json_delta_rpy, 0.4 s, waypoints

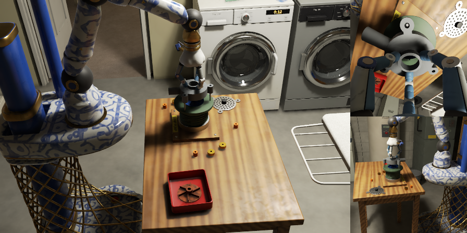R 475 26 1003, 0 0 -100, 100 4 0, 40, tips 0 -26 146, 26 16 146, -23 15 146. Base. Camera 410 -1197 1784, -1 80 -61, 100 -3 -4

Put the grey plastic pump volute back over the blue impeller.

{"arm": {"position": {"x": -0.5, "y": -0.4, "z": -10.3}, "grip": 0.18, "thumb": {"thumb_x": 0.0, "thumb_y": 15.1, "thumb_z": -6.3}, "index": {"index_x": -22.2, "index_y": -10.5, "index_z": -10.0}, "middle": {"middle_x": 21.6, "middle_y": -8.8, "middle_z": -10.0}}, "base": {"forward": 0.0, "left": 0.1, "turn_left": 0.0}}
